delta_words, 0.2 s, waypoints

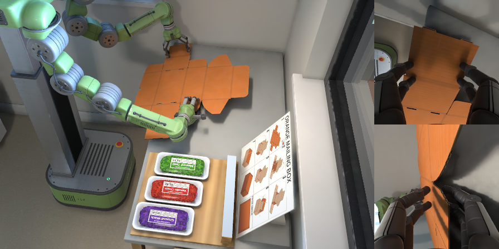R 51 1276 1252, 32 30 90, 14 92 -36, 22, tips 18 -20 147, 18 19 147, -18 19 147, -18 -19 147. L -33 1295 1671, 27 96 -4, 96 -26 12, 91, tips 18 53 147, 18 -54 147, -18 -53 147, -18 53 146. Base. Camera 2104, 1 75 66, 100 -1 0

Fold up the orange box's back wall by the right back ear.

R down 1 cw 1 close 3t500502500i500498500m500498500r500502500 L right 1 down 4 near 1 tipright 1 close 15t500500500i500506501m500500500r500501501 B500500500
